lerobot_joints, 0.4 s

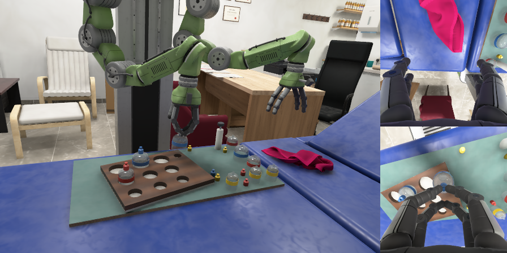R joints -37 -10 46 82 102 164 62, 394 18 836, 1 -5 -100, 20 98 -5, 3, tips 19 -9 146, 18 11 145, -18 7 146, -18 -4 146. L joints 43 -21 81 53 60 -148 108, 376 469 886, 0 0 -100, 0 -100 0, 126, tips 18 74 147, 18 -74 147, -18 -74 147, -18 74 147. Torso joints 677. Base. Camera 1113 -274 1134, -86 38 -34, 38 92 7
{"right_j1.pos": -36.5, "right_j2.pos": -10.4, "right_j3.pos": 45.6, "right_j4.pos": 81.8, "right_j5.pos": 102.2, "right_j6.pos": 164.1, "right_j7.pos": 62.0, "right_grip.pos": 2, "right_thumb_x.pos": 18.5, "right_thumb_y.pos": -8.5, "right_thumb_z.pos": 145.6, "right_index_x.pos": 18.4, "right_index_y.pos": 10.5, "right_index_z.pos": 145.5, "right_middle_x.pos": -18.4, "right_middle_y.pos": 6.6, "right_middle_z.pos": 145.7, "right_ring_x.pos": -18.4, "right_ring_y.pos": -3.9, "right_ring_z.pos": 146.0, "left_j1.pos": 42.6, "left_j2.pos": -20.6, "left_j3.pos": 80.8, "left_j4.pos": 52.5, "left_j5.pos": 60.3, "left_j6.pos": -148.2, "left_j7.pos": 107.7, "left_grip.pos": 100, "left_thumb_x.pos": 18.4, "left_thumb_y.pos": 74.0, "left_thumb_z.pos": 146.6, "left_index_x.pos": 18.4, "left_index_y.pos": -74.1, "left_index_z.pos": 146.5, "left_middle_x.pos": -18.4, "left_middle_y.pos": -74.1, "left_middle_z.pos": 146.5, "left_ring_x.pos": -18.4, "left_ring_y.pos": 74.1, "left_ring_z.pos": 146.5, "t1.pos": 677.2, "forward.pos": 0.0, "left.pos": 0.0, "turn_left.pos": 0.0}

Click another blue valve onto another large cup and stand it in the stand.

{"right_j1.pos": -29.7, "right_j2.pos": -14.5, "right_j3.pos": 45.9, "right_j4.pos": 83.9, "right_j5.pos": 102.0, "right_j6.pos": 160.6, "right_j7.pos": 56.9, "right_grip.pos": 0, "right_thumb_x.pos": 18.5, "right_thumb_y.pos": 3.1, "right_thumb_z.pos": 140.3, "right_index_x.pos": 18.4, "right_index_y.pos": -7.4, "right_index_z.pos": 137.5, "right_middle_x.pos": -18.4, "right_middle_y.pos": -10.7, "right_middle_z.pos": 136.4, "right_ring_x.pos": -18.4, "right_ring_y.pos": 14.4, "right_ring_z.pos": 136.5, "left_j1.pos": 42.6, "left_j2.pos": -20.5, "left_j3.pos": 80.7, "left_j4.pos": 52.5, "left_j5.pos": 60.2, "left_j6.pos": -148.1, "left_j7.pos": 107.6, "left_grip.pos": 100, "left_thumb_x.pos": 18.4, "left_thumb_y.pos": 74.0, "left_thumb_z.pos": 146.6, "left_index_x.pos": 18.4, "left_index_y.pos": -74.1, "left_index_z.pos": 146.5, "left_middle_x.pos": -18.4, "left_middle_y.pos": -74.1, "left_middle_z.pos": 146.5, "left_ring_x.pos": -18.4, "left_ring_y.pos": 74.1, "left_ring_z.pos": 146.5, "t1.pos": 677.2, "forward.pos": 0.0, "left.pos": 0.0, "turn_left.pos": 0.0}
